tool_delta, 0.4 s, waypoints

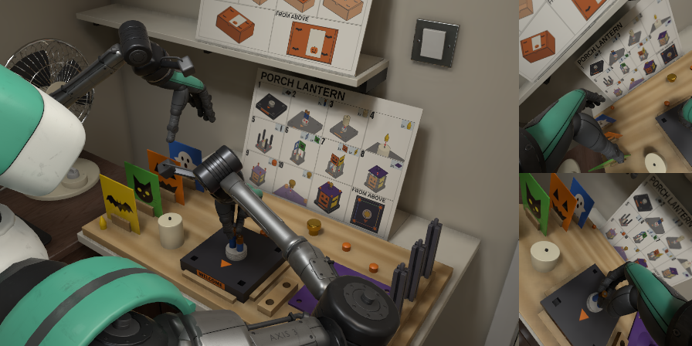R -55 621 815, -1 100 -2, 28 2 96, 6, tips 15 36 124, 24 56 125, 6 57 125, -10 42 56, -22 41 51. L -141 464 955, 0 100 0, -59 0 -81, 96, tips 15 12 123, 21 -106 124, 4 -106 125, -13 -107 122, -28 -104 102. Base. Camera 1556, 0 52 86, 100 0 0

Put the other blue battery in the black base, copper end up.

R499497509495500500494t501508498i499495498m500496498r501499501l501498502 L500500500 B500500500
